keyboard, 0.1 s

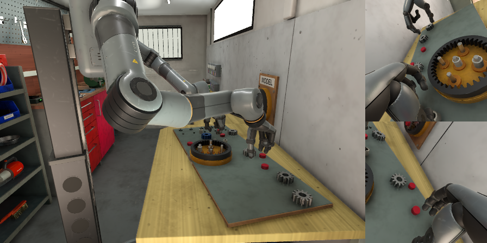R 256 321 684, 0 100 0, 78 0 62, 53, tips 17 12 124, 27 82 125, 6 82 125, -13 40 66. L 144 350 955, 1 100 0, -71 1 71, 20, tips 17 -21 108, 26 -71 109, 6 -44 74, -13 -40 67. Base. Camera 1278, 0 29 96, 100 2 0

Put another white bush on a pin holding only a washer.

L> d1 f6 w5 x1
